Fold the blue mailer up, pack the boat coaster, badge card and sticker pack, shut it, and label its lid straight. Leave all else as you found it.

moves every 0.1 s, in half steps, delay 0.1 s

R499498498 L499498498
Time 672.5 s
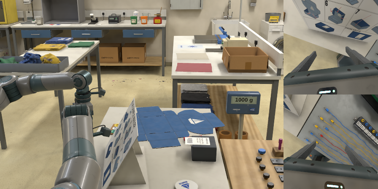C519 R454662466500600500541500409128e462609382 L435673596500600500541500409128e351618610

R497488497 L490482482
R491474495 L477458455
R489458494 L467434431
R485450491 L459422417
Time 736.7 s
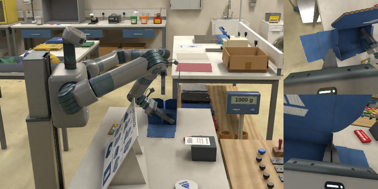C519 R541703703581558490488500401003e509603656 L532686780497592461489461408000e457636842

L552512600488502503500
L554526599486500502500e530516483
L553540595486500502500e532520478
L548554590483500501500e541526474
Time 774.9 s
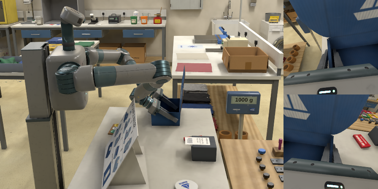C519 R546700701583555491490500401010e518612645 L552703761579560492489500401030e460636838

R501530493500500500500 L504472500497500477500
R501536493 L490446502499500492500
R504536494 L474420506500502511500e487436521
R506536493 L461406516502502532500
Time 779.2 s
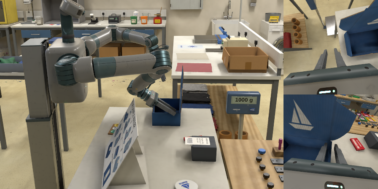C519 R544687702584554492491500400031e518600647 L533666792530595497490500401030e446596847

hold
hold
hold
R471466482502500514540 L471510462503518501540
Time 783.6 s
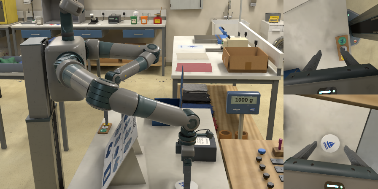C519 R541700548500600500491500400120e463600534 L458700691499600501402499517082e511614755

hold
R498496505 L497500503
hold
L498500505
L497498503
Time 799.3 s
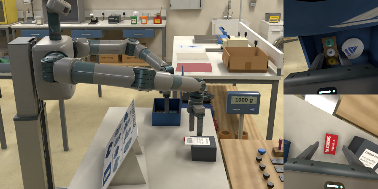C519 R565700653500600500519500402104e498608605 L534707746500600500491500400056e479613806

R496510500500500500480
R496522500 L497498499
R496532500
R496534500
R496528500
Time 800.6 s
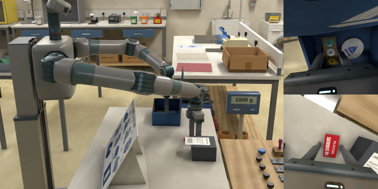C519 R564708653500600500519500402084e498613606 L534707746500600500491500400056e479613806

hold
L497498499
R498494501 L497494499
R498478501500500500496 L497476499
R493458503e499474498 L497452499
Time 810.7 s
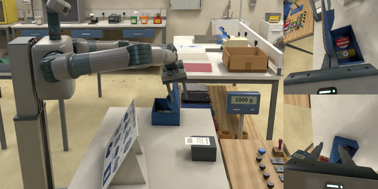C519 R547665695523593530403521509067e495582601 L550668748510575434403522510003e464618825

R479512569536492498500
R496506573538492497500
R512502571538492497500
R520498563538492497500 L498498496
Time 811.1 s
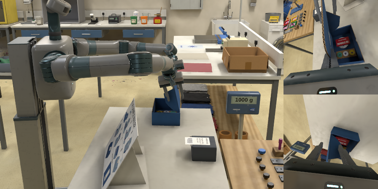C519 R544667706522585548403521509068e495589597 L550667749510575435403521509003e464617825

R511500552535492496500
R502500536529496497500
R498500520518498497500
hold
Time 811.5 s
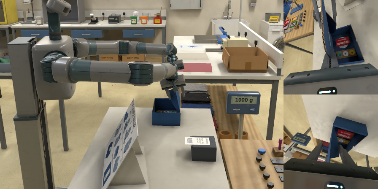C519 R546668714521574563403521509068e495599596 L550667749510575435403521509003e464617825

hold
hold
hold
R497498499500500500460 L497498497500500500540
R497498499500500500460 L497498497500500500540
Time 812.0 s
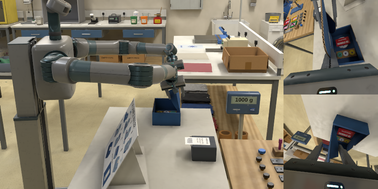C519 R546668714522573565403521509068e495601595 L550667749510575435403521509003e464617825

R497498499500500500460 L497498497500500500540
R499498498500500500471 L499498498500500500522
hold
hold
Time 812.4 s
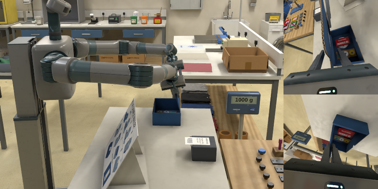C519 R546668714521573565403521508009e495601595 L550668748510575435403521509060e464617825

L496488512502498499500
L494470537506498500500
L493452561513496499500
L493442572516496498500
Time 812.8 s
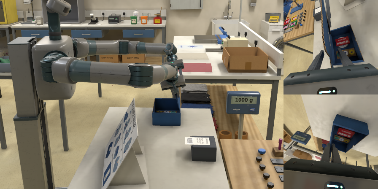C519 R547667714521573565402521508009e495601595 L550666750510576436403521509060e464616826

L494438578521496498500e486444519
L496438580525496498500
L502436577530494498500
L509438579536492498500
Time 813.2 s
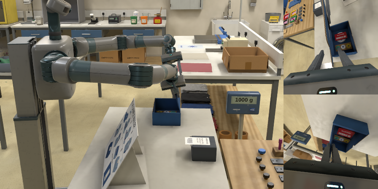C519 R547668714521573565403521508009e495601595 L549657763513582444403521509060e461608830

L527444565538492497500
L553456543538492497500
L570480516533492497500
L573512498532494498500
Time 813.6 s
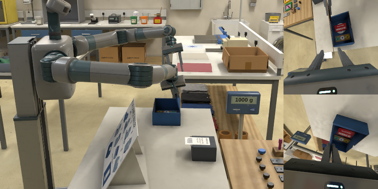C519 R546668714521573565403521508009e495601595 L553648774516591461403521509060e463599828

L557544485527494497500e555496434
L534568477521496498500e538512452
Re502498504 L514574477514496496500e523524473
L505564481510498498500e516526480
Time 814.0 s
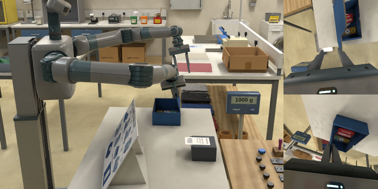C519 R547667714521573565402521508009e495601596 L563653773518596476402520509060e471596818

L493546488e508520492
L478528494e498512505
L464518496497500499500
L454512498489502500500
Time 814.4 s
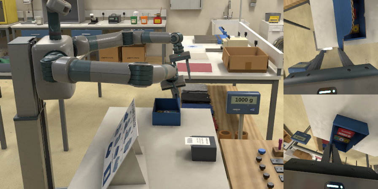C519 R547667714521573565403521508009e495601596 L563662770518596481402520509060e472599817

L446512494481504501500
L443516487475506502500
L443516472471508503500
L443518457467508505500
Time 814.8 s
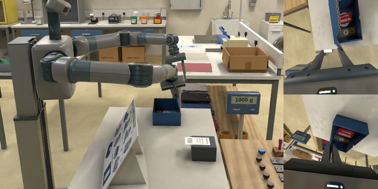C519 R546668714521573565403521507009e495601596 L556664770519594473403522508059e466603825

L454516441465508504500
L466512430463508505500
L484506424463510505500e503540492
L503500423462508503500
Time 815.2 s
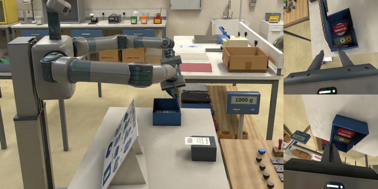C519 R546668714520573565403521507009e495601595 L549667762515588455403521508060e461609829

L516496430466508501500
L525496440470506502500
L532492452479504502500
L537492463
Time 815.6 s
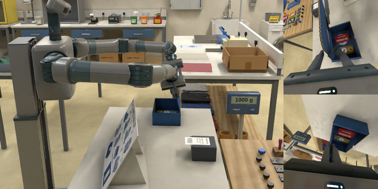C519 R547668714521573565403521508009e495601595 L550667751511578439403521509061e464615826

L532490474
L522494484
hold
L503496497
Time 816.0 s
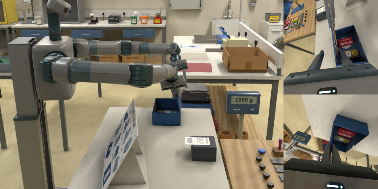C519 R547668714521573565403521509009e495601595 L556666747509575435402520509061e469617820

L488484514504498498500
L469462535510496498500
L453440559518496497500
L449422569524494496500e462434548
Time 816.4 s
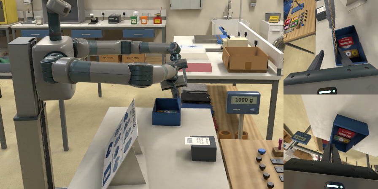C519 R547667714521573565403521509009e495601595 L555665748510576436403520509061e467615822

L456412572530494498500e470422536
Re500504506 L470402569534492499500e484412520
R497500499 L487398557542492498500e504408494
L505392543549490497500e524400468
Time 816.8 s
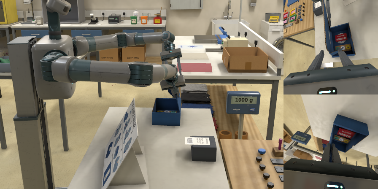C519 R546667715521573565403521509009e495600596 L548651760514585449403521508060e461604830

L524392520557488496500e546394438
L540396496560486494500e564392408
L544414464557488496500e570400388
L537436433546490496500
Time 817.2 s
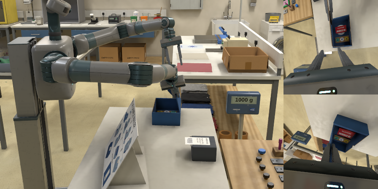C519 R546667715521573565403521509009e495600596 L551635765518595475403521509060e466587823

L522462406532494498500
L506484389518496497500
L495508385
L494530386
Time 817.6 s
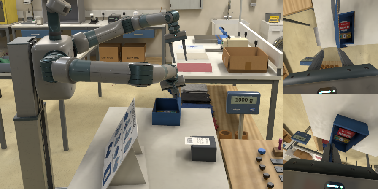C519 R547667715521573565403521508009e495600596 L555627752520598497402520508060e476577806

L493542399e534514440
L496542422
L486532450
L468522474
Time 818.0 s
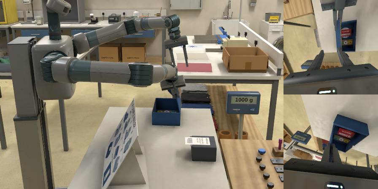C519 R547667715521573565403521508009e495600596 L555632735521598499403521508060e481578797

L454520493
L447522503
L445532503
L448548504
